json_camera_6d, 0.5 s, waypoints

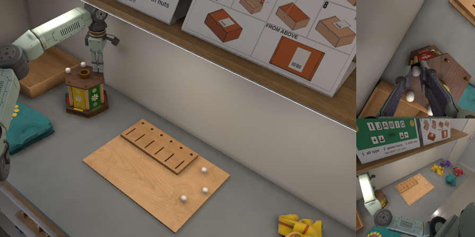R -327 -217 1515, -9 75 66, -7 65 -75, 19. Base. Camera 1025, 9 -75 -66
{"arm": {"position": [-0.327, -0.217, 1.515], "rotation": [0.993, 0.117, 0.003, -0.074, 0.652, -0.755], "gripper": 0.019}, "base": [0.000, 0.000, 0.000]}

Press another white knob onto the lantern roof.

{"arm": {"position": [-0.326, -0.218, 1.515], "rotation": [0.993, 0.115, 0.008, -0.069, 0.651, -0.756], "gripper": 0.030}, "base": [0.000, 0.000, 0.000]}
